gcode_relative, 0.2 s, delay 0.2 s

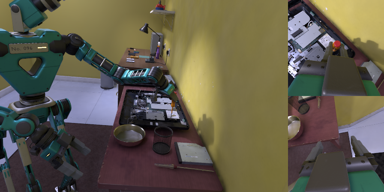R 581 -28 86, 48 57 -67, 72 -69 -6, 94. L 525 538 160, 11 71 -70, 99 -14 1, 24. Camera 1057 -265 549, -63 68 -38, 71 70 8

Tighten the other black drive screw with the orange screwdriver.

T1 G91 G1 X0.0 Y-0.1 Z0.0
T2 G91 G1 X-0.9 Y0.0 Z0.9 A-0.1 B-0.3 C-16.0 S0.0
